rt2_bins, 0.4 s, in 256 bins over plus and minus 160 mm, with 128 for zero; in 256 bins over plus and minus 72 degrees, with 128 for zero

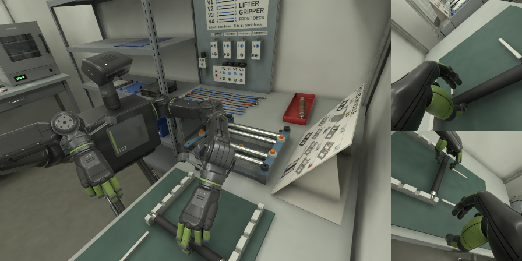R 365 -182 126, 0 0 -100, 100 -2 0, 38, tips 15 20 125, 23 73 125, 7 74 125, -10 40 66, -22 39 59. L 603 -88 59, 8 -22 -97, -28 93 -23, 37, tips 15 -21 125, 24 -73 125, 6 -73 126, -10 -41 66, -22 -39 60. Base. Camera 853 -232 552, -67 53 -52, 67 74 -11

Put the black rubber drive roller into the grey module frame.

0 128 128 128 128 128 128 154 128 128 128 128 128 128 128 128 128 128 128 128 128 128 128 128 128 104 128 128 128 155 128 128 128 128 128 128 128 128 128 128 128 128 128 128 128 128 128 128
